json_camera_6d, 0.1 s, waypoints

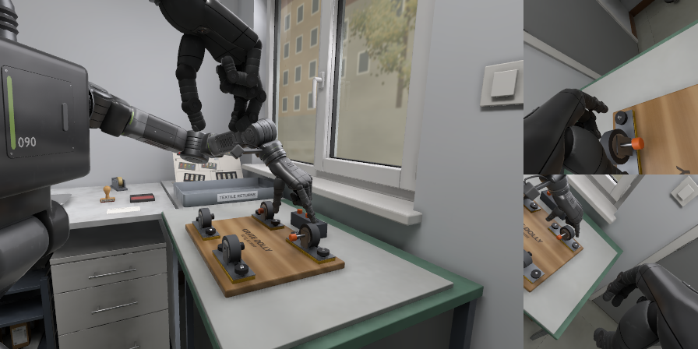R -52 -66 338, -2 99 15, 81 -8 58, 37, tips 15 21 124, 24 72 125, 6 73 125, -10 40 66, -22 39 59. L 79 97 687, 9 96 28, -74 -12 66, 69, tips 15 10 124, 15 -104 124, 6 -44 74, -10 -40 66, -22 -39 60. Base. Camera 335, 2 -99 -15
{"right": {"position": [-0.052, -0.066, 0.338], "rotation": [-0.583, -0.135, 0.802, 0.813, -0.076, 0.578], "gripper": 0.037, "thumb": [0.015, 0.021, 0.124], "index": [0.024, 0.072, 0.125], "middle": [0.006, 0.073, 0.125], "ring": [-0.010, 0.040, 0.066], "little": [-0.022, 0.039, 0.059]}, "left": {"position": [0.079, 0.097, 0.687], "rotation": [-0.662, 0.270, -0.699, -0.743, -0.120, 0.658], "gripper": 0.069, "thumb": [0.015, 0.010, 0.124], "index": [0.015, -0.104, 0.124], "middle": [0.006, -0.044, 0.074], "ring": [-0.010, -0.040, 0.066], "little": [-0.022, -0.039, 0.060]}, "base": [0.000, 0.000, 0.000]}

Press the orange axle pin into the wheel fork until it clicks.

{"right": {"position": [-0.053, -0.067, 0.339], "rotation": [-0.577, -0.137, 0.806, 0.817, -0.072, 0.572], "gripper": 0.037, "thumb": [0.014, 0.021, 0.124], "index": [0.025, 0.071, 0.125], "middle": [0.006, 0.072, 0.125], "ring": [-0.010, 0.040, 0.066], "little": [-0.021, 0.039, 0.059]}, "left": {"position": [0.097, 0.092, 0.694], "rotation": [-0.158, 0.235, -0.959, -0.987, -0.044, 0.152], "gripper": 0.069, "thumb": [0.015, 0.010, 0.124], "index": [0.015, -0.104, 0.125], "middle": [0.006, -0.044, 0.073], "ring": [-0.010, -0.040, 0.066], "little": [-0.021, -0.039, 0.060]}, "base": [0.000, 0.000, 0.000]}
